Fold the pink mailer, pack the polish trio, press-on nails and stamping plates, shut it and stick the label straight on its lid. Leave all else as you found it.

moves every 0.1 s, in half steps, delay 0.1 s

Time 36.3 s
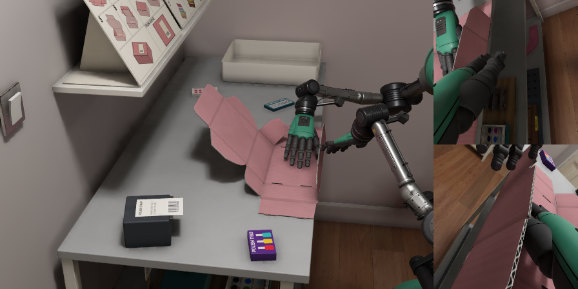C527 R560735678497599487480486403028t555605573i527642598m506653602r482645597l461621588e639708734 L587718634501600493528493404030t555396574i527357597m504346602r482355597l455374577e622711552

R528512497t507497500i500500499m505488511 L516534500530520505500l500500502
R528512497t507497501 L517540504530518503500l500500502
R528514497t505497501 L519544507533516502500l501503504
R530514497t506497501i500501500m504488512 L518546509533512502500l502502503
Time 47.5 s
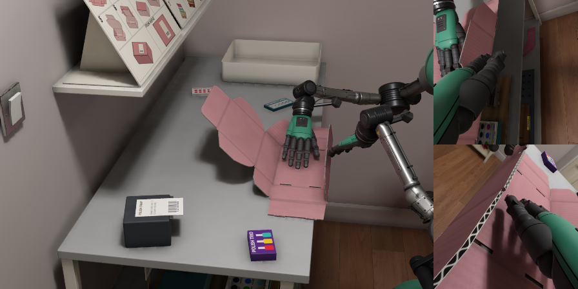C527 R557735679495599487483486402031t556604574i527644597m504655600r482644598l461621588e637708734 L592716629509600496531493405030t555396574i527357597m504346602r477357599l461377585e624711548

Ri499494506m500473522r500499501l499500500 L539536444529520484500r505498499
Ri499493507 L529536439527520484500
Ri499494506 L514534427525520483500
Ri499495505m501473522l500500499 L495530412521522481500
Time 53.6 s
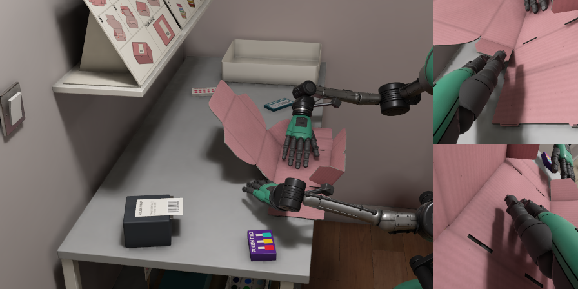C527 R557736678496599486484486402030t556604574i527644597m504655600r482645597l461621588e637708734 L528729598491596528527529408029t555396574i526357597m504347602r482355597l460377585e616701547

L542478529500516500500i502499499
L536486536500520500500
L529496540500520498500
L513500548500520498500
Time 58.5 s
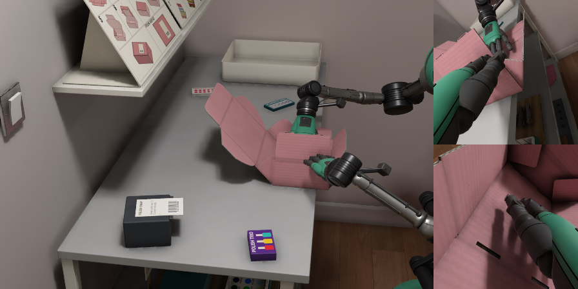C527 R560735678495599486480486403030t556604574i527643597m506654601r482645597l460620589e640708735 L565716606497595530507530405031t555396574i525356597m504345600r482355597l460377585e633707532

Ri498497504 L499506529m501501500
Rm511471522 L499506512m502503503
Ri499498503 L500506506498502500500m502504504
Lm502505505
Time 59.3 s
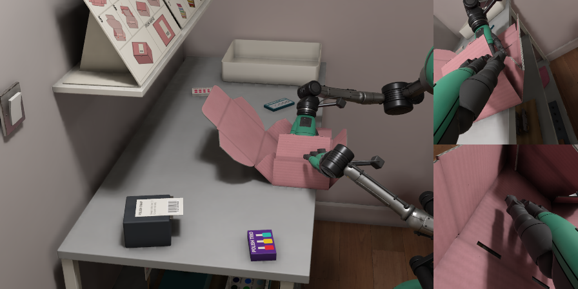C527 R560735678495599486480486403030t556604574i526643597m506654601r482645597l460621588e640708735 L565717613499596528502528404030t555396574i526356597m504346600r482355597l460377585e629707536

Ri499498502 L499504498m503505506
Rm509471522 L488500483
L477494461498500500500
L462486437500500500500m501503504
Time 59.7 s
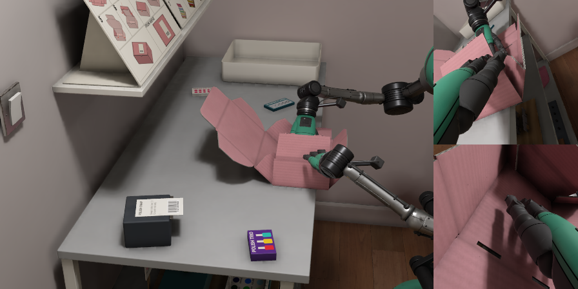C527 R560735678495599486480486403030t556604574i526643597m505654601r482645597l460621588e640708735 L564716611499596528502528404030t555396574i526356597m506347601r482355597l460377585e628707535

Ri500498503m509471523 L456482419502500499500m500502503
L469484410502494499500m499500501
Ri500498502 L492490409498486500500m499498499
Ri500495504m508471523 L521496415494478499500m498497496
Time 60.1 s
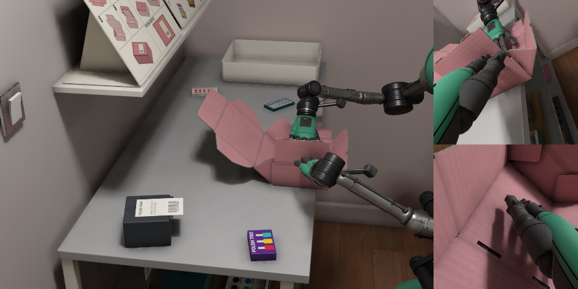C527 R560736678495599486481486403031t556604574i526644597m506655600r482645597l460621588e641708735 L557713595499596529503529404028t555396574i526356597m507350606r482355597l460377585e628703532

Ri500496504 L547496425492472498500
Ri500497503 L570486449490472498500e594474428
L584472476486474497500m499501500e591460434
L591462492487476495500m500497496
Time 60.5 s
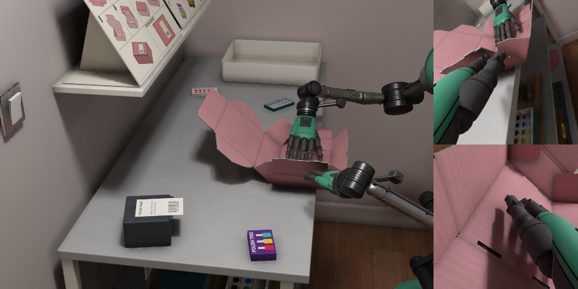C527 R560736678496599486481486403030t556604574i526644597m505655600r482645597l460621588e640708735 L566711579494597524522525406028t555396574i526356597m505350606r482355597l460377585e644699518

Rm508470523 L591460498487478495500
Ri501497503m507470523 L576468500489484495500
Rl500499500 L553478501491488496500
Ri501497503 L525490500
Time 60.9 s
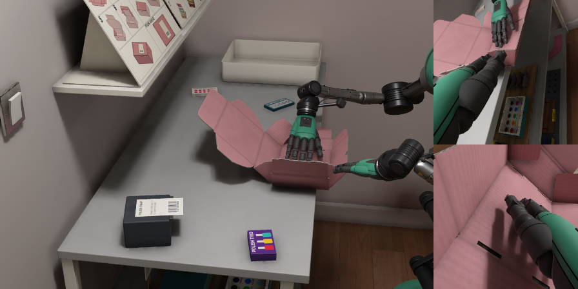C527 R560736678495599486481486403030t556604574i526643597m505654600r482645597l460621588e640708735 L585703577493599513537515408028t555396574i526356597m505350606r482355597l460377585e661688508

Ri501497504
Rl499504495 L498500501
hold
Ri501497503 Li500501500
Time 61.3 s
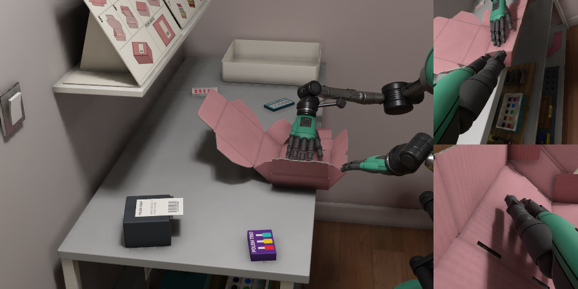C527 R560736678495599486481486403030t556604574i527643597m505654601r482645597l461618591e641708735 L588702577494599511540513409028t555396574i526356597m505350606r482355597l460377585e663687507

Lt511508504i500505505m500499498r500501501
Rm507471523 Lt523533521i498516515m500507506r501506506l501501502
Lt514562539i496525521m499522515r503513512l503503505
Lt480586546i495531522m499536516r504527520l507509510
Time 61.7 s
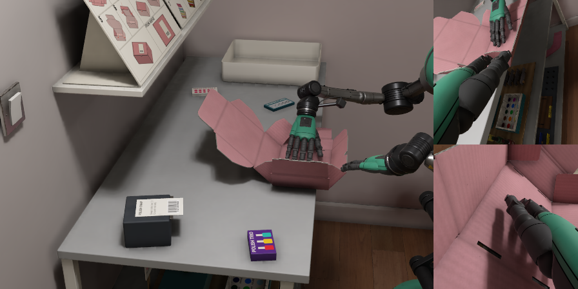C527 R560735678495599486481486403030t556604574i527643597m505654601r482645597l460620588e640708735 L589702577494599511540513409033t566405579i526362603m505353609r482356599l460377585e663687507

Lt441587531m500534510r504527518l510516514
Rm507471523 Lt449558513r503523511l508512510
Lt466530499i500504502m500508500r501513505
Lt487511497l501503502
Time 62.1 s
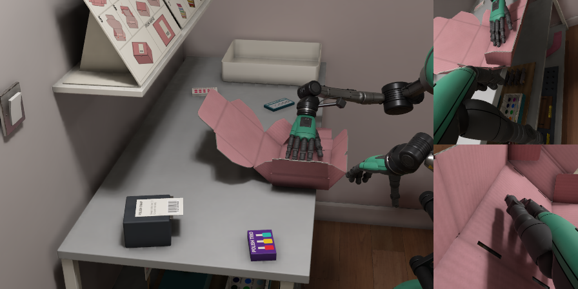C527 R560736678495599486481486403030t556604574i527643597m505655600r482645597l460621588e640708735 L588702577494599511540513409095t529502626i521393623m504391625r487386620l470391599e663687507

Lr500503501l501503502
R510528502i501498503l500502497 L497500503t497496501i500508502m500503501r500504500l501504503
R510518502 L494498517500496500500t499489501i500512501m500509500r500509500l501507505
R510504502 L491494535498490500500t499489501i500512501m500512500r500512500l501509505
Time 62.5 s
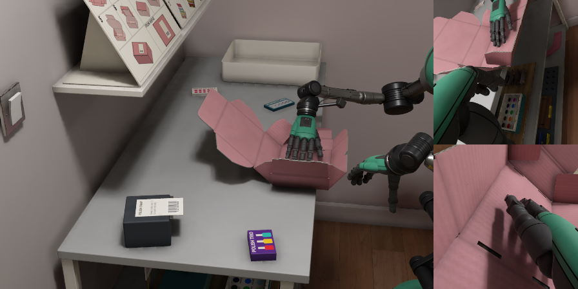C527 R560736678496599486481486403030t556604574i526643597m505655600r482645597l460621588e640708735 L588702578494599511540513409096t516511623i521395625m504394625r487394622l471395602e663687507

R510484502i502498502 L486490558499484498500t500488500i500511500m500511500r500512500
R509464506i501500500 L481486578499480498500t500489500i500512500m500512500r500512500l501507503
R507454514511498497500i499502498m504476516 L480484588498480500500t500489500i500511500m500512500r500512500l500509503
R506446524504500499500m503484509 L480484588498480500500t500488500i500511500m500512500r500512500l500509502
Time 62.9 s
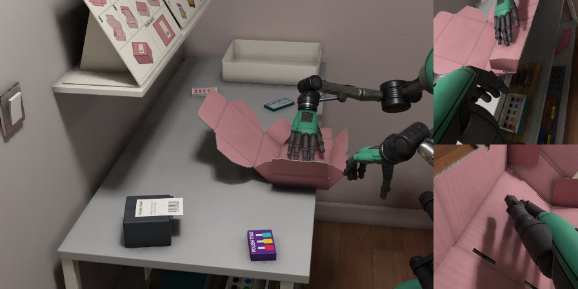C527 R562730679498599490482490402022t556604574i528641599m510639615r482645598l461620588e639706736 L586700589495599509550511414071t515496625i521412626m504408625r487409622l472404607e653686508

R511438540498502500500i499501498m498501500 L480484588499478498500t500489500i500512500m500512500r500512500l500510501
R514438551494504500500i500502497m494519488 L483484586499478498500t500490500i500511500m500512500r500512500l500512500
R520444554492506500500m493523485 L483486586498478500500t500491500i500506500m500505500r500505500l500513500
R526454552490504498500i500502497m495517487 L481486586498478500500t500498500i500503500m500505500r500505500l500506500
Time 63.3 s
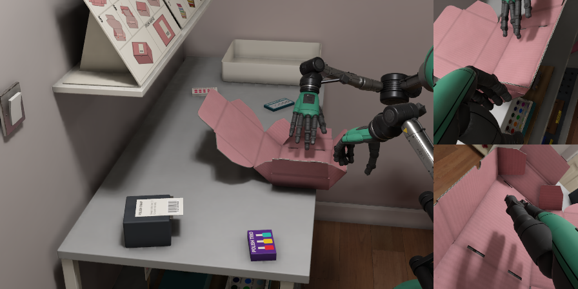C527 R563717687497599489480489403018t556604574i527642599m509632620r482645598l461620588e640701741 L582696608495600507563508422043t515483625i521427626m504424625r487424622l473418609e632693521

R545472542489504493500i500501498m498508492 L481486586498478500500t500497500m500503500l500504500
R562490534490502489500m499504495 L479488585496480499500t500498499i500503499m500502499l500502500
R573502528491502485500m500505494 L473498578497482497500t501488497i500507498m500503499
R578506527492502484500 L462510571497484497500t500498500i500501500m500501500
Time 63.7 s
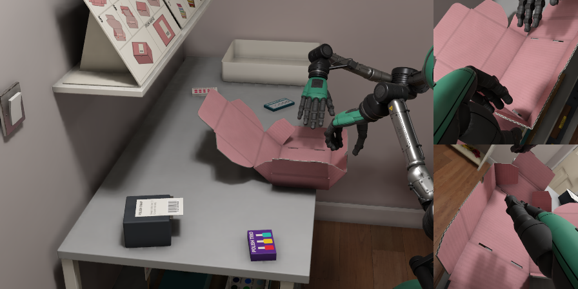C527 R573711696500598481476482405026t556604574i526641600m505649606r482645598l461621588e650698746 L577694626496600504574506433034t515478624i521430625m504429625r487429622l472426609e615693539

R580508526492500484500 L452522562497486495500t500493499i500503500m500502500
R580508526492500484500 L444530558497486495500t499505501i500496501m500500501
R580508526490502483500 L439536555495488495500
R580508526490502483500 L439538553495488495500
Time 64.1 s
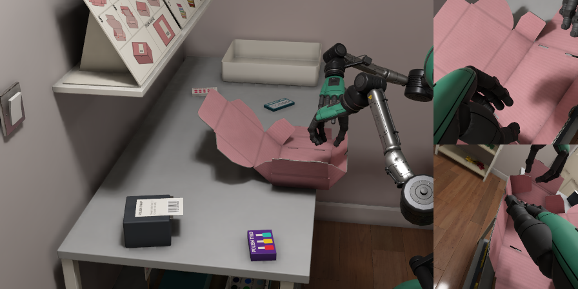C527 R590711701510596474473478406028t556604574i526641600m505653602r482645598l461621588e664702746 L568697640500600500582500442025t515472623i521433625m504430625r487429622l472427609e606691554

R581512524492500484500e565512485 L442538552498488493500
R577518521490500483500e569492495 L445542548497490495500
R571532513488500481500e570480499 L459556533499492498500
R562546507488500481500e562488491 L477568519500496498500
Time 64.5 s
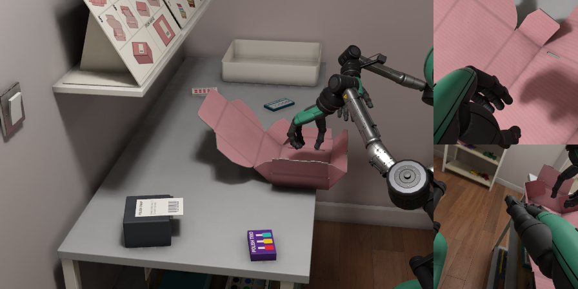C527 R607713706520592467470474408028t556604574i526641600m505653602r482645598l461621588e679704743 L555706652505600497586494449032t515477624i521430625m504430626r487429622l472427609e603689568

R547560501489500485500e546502482 L490570506500498498500
R529568501492500490500e529508482 L496562499
R507566506 L499548498
R487556511 L500536500
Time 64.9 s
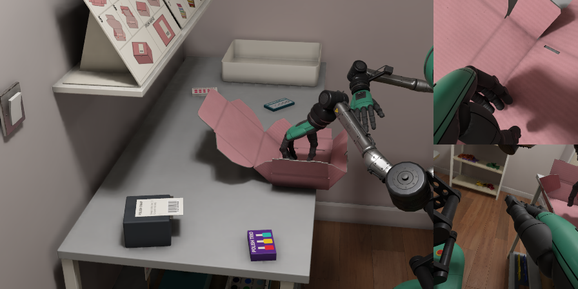C527 R618725707530586459466470411028t556604574i526641600m505653602r482645598l461621588e690704740 L552719654506600496587493452032t515477624i521430625m504430626r487429622l472427609e604694570

R466532520502498500500 L500522500
R449510531503498503500 L502522499
R440498535505500503500 Lm500498500
R438496534505500505500 Li500497501
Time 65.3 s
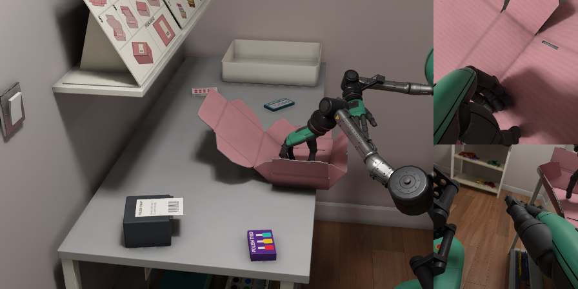C527 R612733711530587460467471410028t556604574i526641600m505653602r482645598l461621588e683704742 L552723655504600497587495452030t515477624i521432625m504432625r487429622l472427609e606696569

R436492525502498507500 Lm500497501
R437488513501496511500 L503520497i501496501m500497501
R436484501502494515500 Li501495502m500497501
R435482488503492519500r499501499 Lm500496501
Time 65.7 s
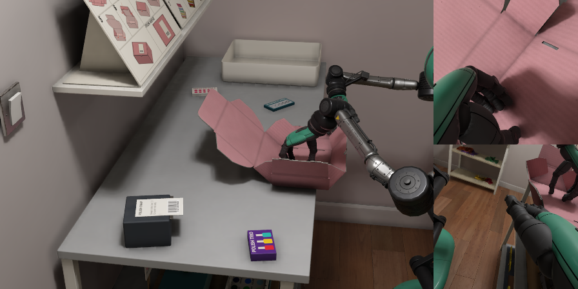C527 R599732717527589463470471409028t556604574i526641600m505653602r483644598l461621588e671701746 L552723655504600498587495452030t515477624i521432624m504431625r487429622l472427609e606696569

R440482475501492523500l500499500 Li501494502
R445486464500492525500 Lm500497501
R450490459500490525500r499502498
R455494458502486527500l499504495 Li501493502
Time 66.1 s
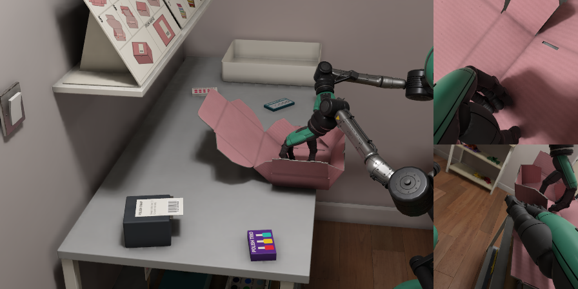C527 R586728712515593465481468407028t556604574i526641600m505653602r482644599l461619590e661701746 L552723655504600498587495452031t515477624i521432625m504429625r487429622l472427609e606696569

R464500456500484525500
R472506454499484520500m499502498r501499501 Li501492502
R483510459499488514500 Lm500498502
R492510467500492506500
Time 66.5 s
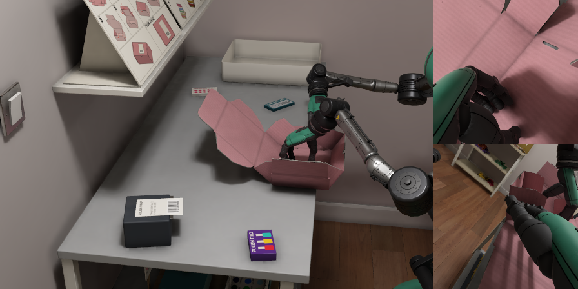C527 R578728702502594467497467406028t556604574i526641600m505653603r482645597l461620588e654704743 L552723655504600498587496452032t515477624i521432625m504429625r487429622l472427609e606696569

R498506483 Li501491502
R499502496 Lm499498501
Rm500499500
Ri501503496m500499501 Li501490501m499499501
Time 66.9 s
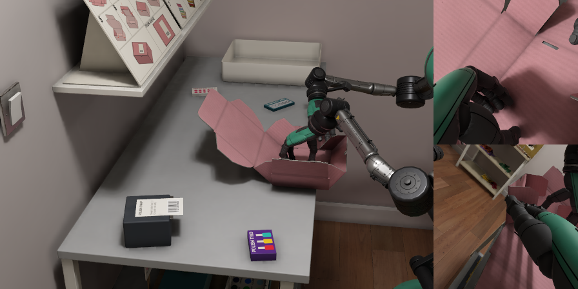C527 R577729698500594467502467406029t556604574i526641600m504654601r483645598l461621588e653705742 L552722655504600498587496451032t515477624i521432625m504429625r487429622l472427609e606696569

Ri501503495
Li501489501
R496502501i501504494 Lm500499501
Ri501504494
Ri501504493
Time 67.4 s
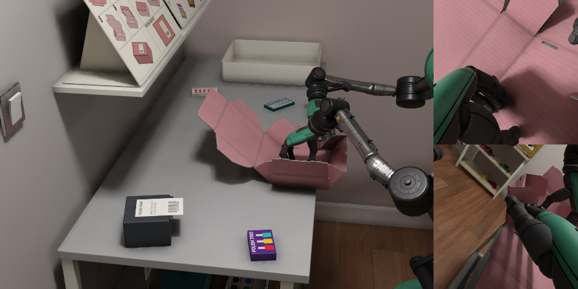C527 R577729698500594467501467406029t556604574i527642600m504653602r483645598l461621588e653705742 L552722655504600498587496451032t515477624i521431625m504429625r487429622l472427609e606696569

Ri500503496 Li501490502
Ri500501498
hold
R499496504500502500500 Li502489502m500500501
R501484513500508500500
R504468524500514500500
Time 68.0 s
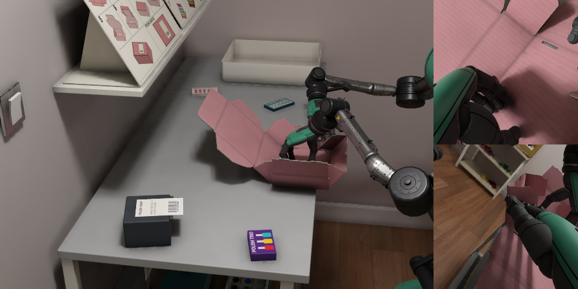C527 R577729698500594467501467406028t556604574i526641600m504653602r483645598l461621588e653705742 L552722655504600498587496451032t515477624i521430625m504429625r487429622l472427609e606696569

R510452533500520500500m500501499
R515450539500524500500
R520460542498526500500 Li501488501
R531482543494528500500
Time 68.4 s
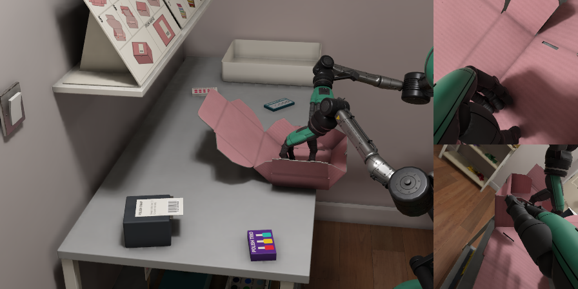C527 R579720705495594467488467406029t556604574i526641600m504654602r483645598l461621588e660703745 L552722654504600498587496451032t515477624i521431626m504429626r487429622l472427609e606696569

R543508544491532502500
R551524545491534504500m500499501l500499500
R552530546491534504500e592532453
R553534544489532503500 Li501488501m500501500
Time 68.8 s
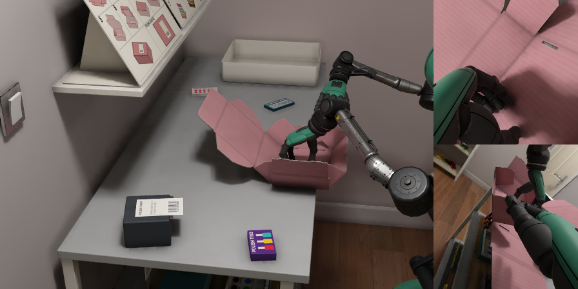C527 R588719714485592464467461414029t556604574i526641600m504654602r483645598l461621588e677709740 L552722655504600498587496451032t515477624i521430625m504429625r487429622l472427609e606696569

R554536540489532503500l499504495
R551540527491534504500
R547548510492534506500
R544554498490532508500
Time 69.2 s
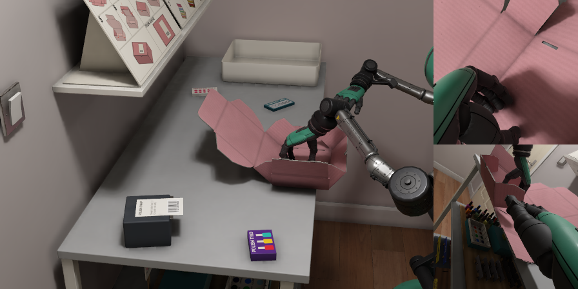C527 R599726722472588463448453428028t556604574i526641600m504653602r483645598l461620589e695715726 L552723655504600498587495451032t515477624i521430625m504429625r487429622l472427609e606696569

R543558492490532508500e565508405 Li500488502
R538562489489532510500e566490415
R531566485489530512500e563478429 Lm501502501
R516572485491528512500e545480443
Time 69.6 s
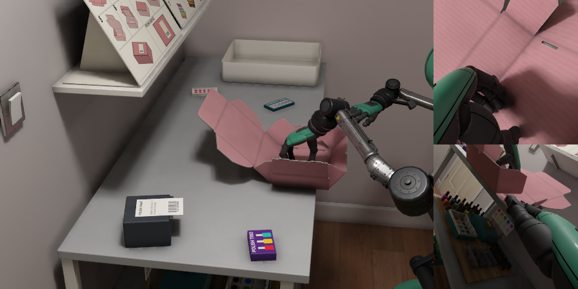C527 R608738721457583465436444447028t556604574i526641600m504653602r483645598l461621588e709716706 L552722655504600498587495451033t515477624i521430625m504429625r487429622l472427609e606696569

R497578487490526514500e523492458
R473566491493520513500e502500490
R451542498496512507500e488506524
R446506503e481508536
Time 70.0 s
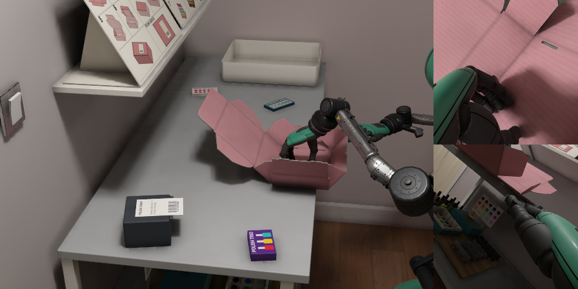C527 R608753718443576469433435464028t556604574i526641600m504653602r483645598l461621588e715714698 L552722655504600498587496451032t515477624i521429625m505430626r487429622l472427609e606696569

R452474504e483504535
R462446505500494498500 Li501488502m499499500
R468430506503486495500
R472420505506480491500
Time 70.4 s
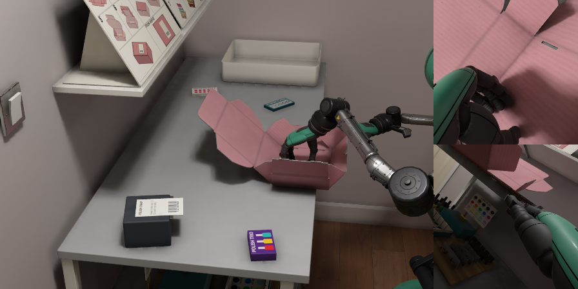C527 R598749719442576469433434464028t556604574i526641600m504653603r483645598l461621588e712714706 L552722655504600498587496451032t515477624i521430625m505431626r487429622l472427609e606696569

R473420502510476486500m500501499
R475424494510472484500m500502498e468460595
R477430486512470484500i500503497 Li501489501
R474440479514470485500i500503496m500501498
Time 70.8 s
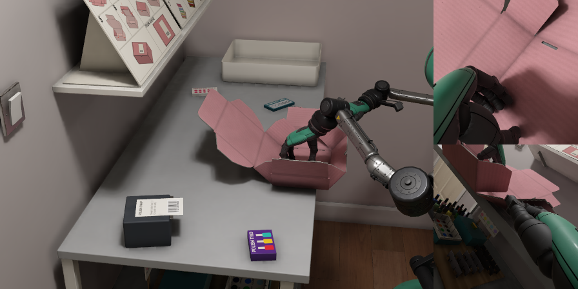C527 R593732719455582465436443449028t556604574i527641601m504653603r483645598l460621588e706708724 L552722655504600498587496451032t515477624i521430626m504430626r487429622l472427609e606696569

R472450472514472485500i500503496
R469458466516472485500i500502496m501500500
R469466459515470487500i501502496
R468478453515470489500m500499501 Lm501499500
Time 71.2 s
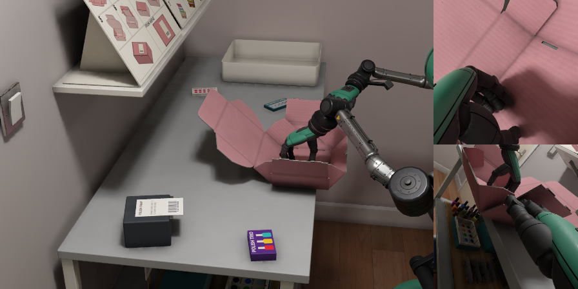C527 R589721713473590467444457430030t556604574i526643597m504654601r483645598l460621588e694699741 L552722655504600498587496451032t515477624i521430625m504430625r487429622l472427609e606696569

R466490446517470490500i500500501m501500501
R467498449516474492500i500499502e421438546
R473502458512480493500
R482504473507488496500m501500500l500499500
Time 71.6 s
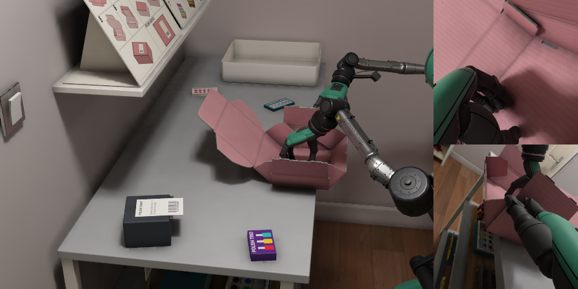C527 R583717703486595473458470414031t556604574i527644596m504655601r483645598l460621588e677688753 L552722655504600498587496451032t515477624i521430625m505429625r487429622l472427609e606696569

Rm502499501
R497502497502498500500 Lm499500500
Rl499504495
Rm502499500
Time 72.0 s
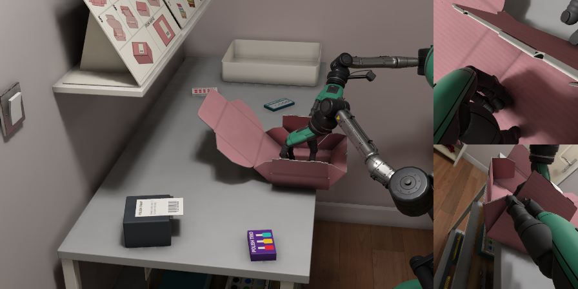C527 R581717699489596475462473412029t556604574i527643597m504653603r483645598l461618591e672683755 L552722655504600498587496451032t515477624i521430625m504429625r487429622l472427609e606696569

Rl504494506 Li502489502
Rl506492508
Rl505492507
Rl503492506 Li501489502
